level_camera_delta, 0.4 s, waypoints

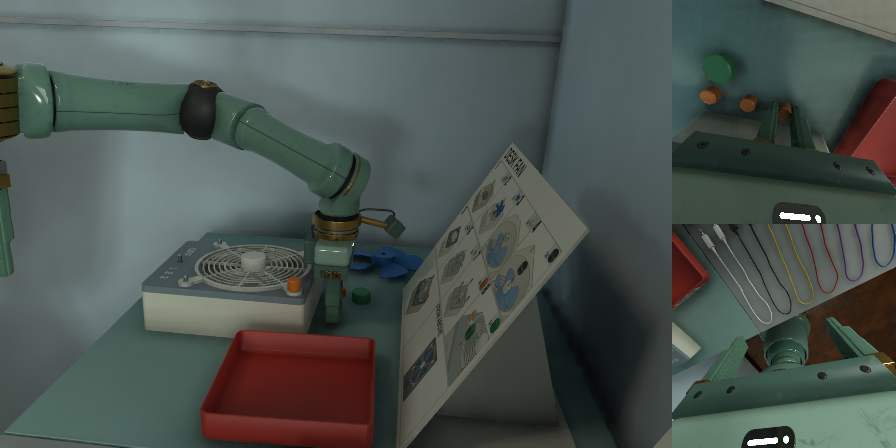R -293 191 401, 0 100 0, -37 0 -93, 110. L 9 405 815, 0 100 0, -12 0 -99, 18. Base. Camera 1205, 1 31 95, 100 -3 0

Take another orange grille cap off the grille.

R500500500 L499505499500500500514 B500500500
